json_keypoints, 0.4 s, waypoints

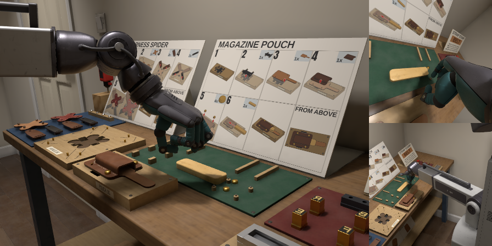R 731 -223 63, 0 1 -100, 77 -64 0, 9, tips 18 28 104, 18 67 105, 6 37 87, -9 31 78, -18 32 70. Base. Camera 385 -740 306, 54 80 -28, 82 -57 -6
{"arm": {"points": [730.5, -224.1, 183.4, 719.8, -214.0, 63.5, 742.0, -232.4, 63.4], "thumb": [17.6, 28.1, 104.3], "index": [17.5, 67.4, 105.2], "middle": [6.5, 36.5, 86.6], "ring": [-8.6, 31.1, 77.9], "little": [-18.1, 32.4, 69.9]}, "base": [0.0, 0.0, 0.000]}

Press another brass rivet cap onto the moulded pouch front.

{"arm": {"points": [760.2, -282.0, 181.4, 746.5, -276.7, 61.4, 774.8, -283.8, 61.4], "thumb": [17.7, 27.4, 104.9], "index": [17.3, 67.8, 105.1], "middle": [6.2, 36.3, 86.2], "ring": [-8.6, 30.9, 77.3], "little": [-17.8, 32.7, 70.7]}}
